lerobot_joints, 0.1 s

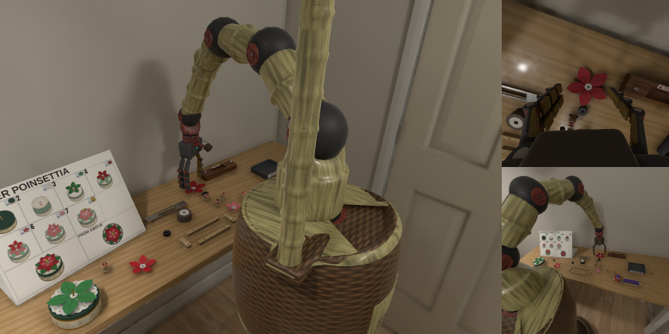R joints 22 55 25 66 1 35 -34, 663 -256 848, -1 1 -100, 19 -98 -1, 97. Torso joints 386. Camera -257 674 1612, 50 -73 -47, -81 -58 4
{"j1.pos": 22.2, "j2.pos": 54.7, "j3.pos": 25.0, "j4.pos": 65.6, "j5.pos": 0.6, "j6.pos": 35.0, "j7.pos": -33.5, "grip.pos": 74, "t1.pos": 385.8}

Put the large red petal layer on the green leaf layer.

{"j1.pos": 22.2, "j2.pos": 56.3, "j3.pos": 25.1, "j4.pos": 64.6, "j5.pos": 0.6, "j6.pos": 34.0, "j7.pos": -33.6, "grip.pos": 74, "t1.pos": 385.9}
